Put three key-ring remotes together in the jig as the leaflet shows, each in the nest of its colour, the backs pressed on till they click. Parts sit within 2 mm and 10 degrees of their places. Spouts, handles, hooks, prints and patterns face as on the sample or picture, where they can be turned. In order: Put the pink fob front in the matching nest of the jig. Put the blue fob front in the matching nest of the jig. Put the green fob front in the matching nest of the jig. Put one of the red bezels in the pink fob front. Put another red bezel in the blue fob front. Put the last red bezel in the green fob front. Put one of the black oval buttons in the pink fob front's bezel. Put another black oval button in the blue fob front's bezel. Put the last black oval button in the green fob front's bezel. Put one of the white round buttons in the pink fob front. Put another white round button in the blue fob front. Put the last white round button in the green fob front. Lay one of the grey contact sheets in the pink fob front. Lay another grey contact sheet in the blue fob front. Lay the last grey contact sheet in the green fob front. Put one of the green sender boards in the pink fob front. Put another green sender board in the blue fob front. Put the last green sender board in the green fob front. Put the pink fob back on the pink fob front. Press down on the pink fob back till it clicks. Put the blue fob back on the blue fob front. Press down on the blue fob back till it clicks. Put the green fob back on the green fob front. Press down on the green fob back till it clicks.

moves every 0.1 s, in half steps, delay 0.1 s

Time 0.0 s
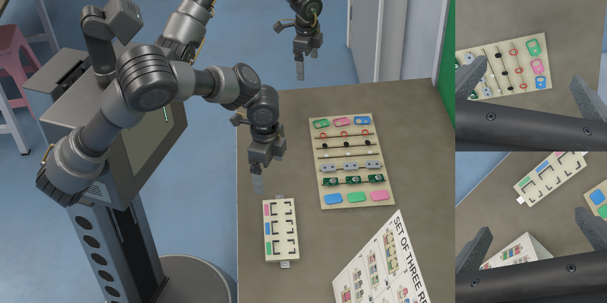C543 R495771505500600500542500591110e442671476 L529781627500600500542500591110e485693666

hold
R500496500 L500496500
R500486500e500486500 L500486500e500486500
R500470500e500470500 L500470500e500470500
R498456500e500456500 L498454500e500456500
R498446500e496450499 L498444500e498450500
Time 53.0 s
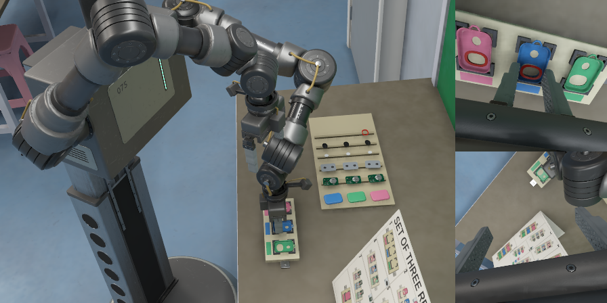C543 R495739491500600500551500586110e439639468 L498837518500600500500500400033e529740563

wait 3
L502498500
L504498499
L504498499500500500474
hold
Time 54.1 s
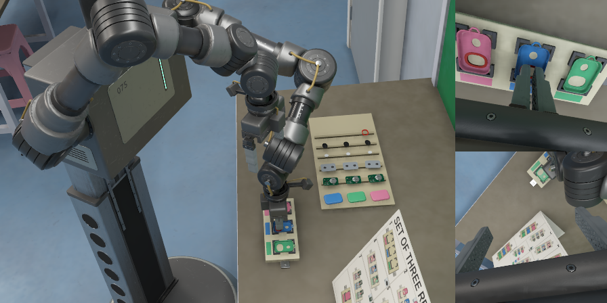C543 R495739491500600500551500586110e439639468 L499836518500600500500500400005e529739563

hold
L500504500
L500508500
L500508500
hold
L498502502
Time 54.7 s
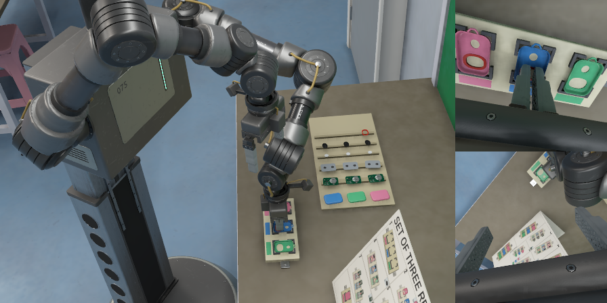C543 R495739491500600500551500586110e439639468 L499837518500600500500500400005e529740563

hold
L497502504
L498500504
L498496504
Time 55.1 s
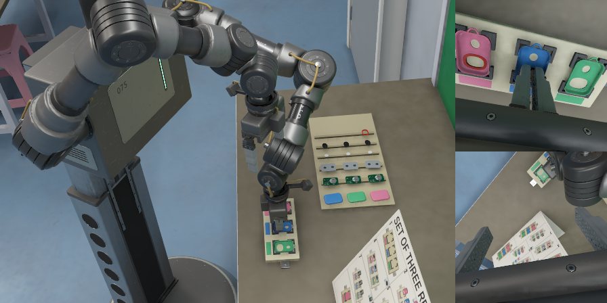C543 R495739491500600500551500586110e439639468 L499838518500600500500500400005e529740563

L498492502
L500490500
L500492500500500500532
hold
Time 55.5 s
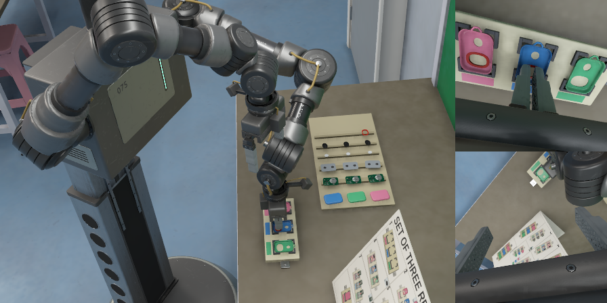C543 R495739491500600500551500586110e439639468 L498836519500600500500500400005e529740563

hold
hold
hold
hold
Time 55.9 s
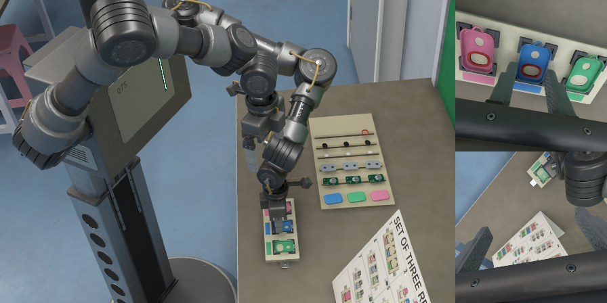C543 R495739491500600500551500586110e439639468 L498836519500600500500500400037e529739563

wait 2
L500494500
L502490502
L507484509
L517482522
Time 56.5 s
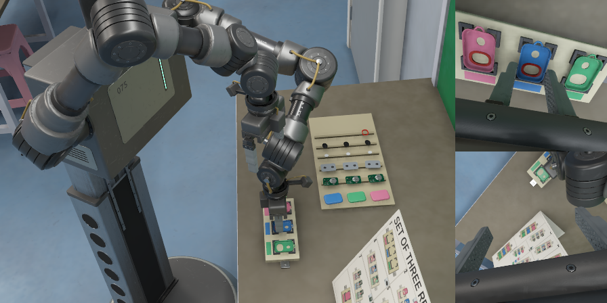C543 R495739491500600500551500586110e439639468 L499835519500600500500500400037e529739563

L535482543
L552488563500502500500
L566494581
L575498592e525476606
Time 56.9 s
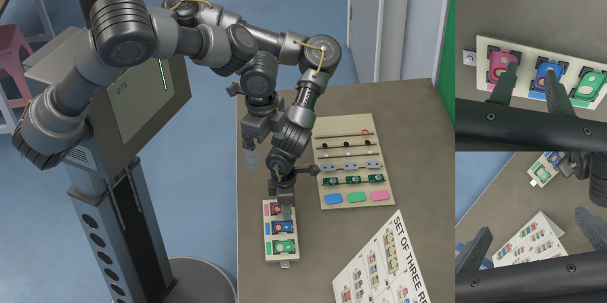C543 R495739490500600500551500586110e439639468 L506832528500600500499500400037e533736572

L576500597e520474611
L574498594500502500500e512474608
L575498592
L578500595500502500500
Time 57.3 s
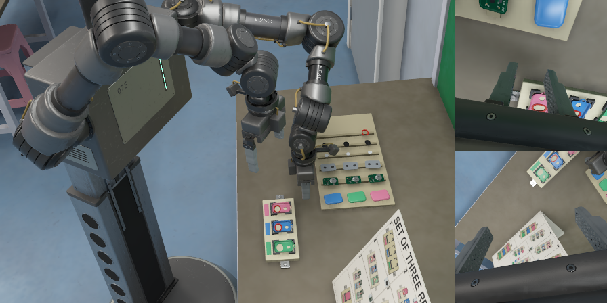C543 R495739491500600500551500586110e439639468 L521832547500600500498500400037e537731594

L578500595
L576500595
L576500595
L576500595500502500500e484478573
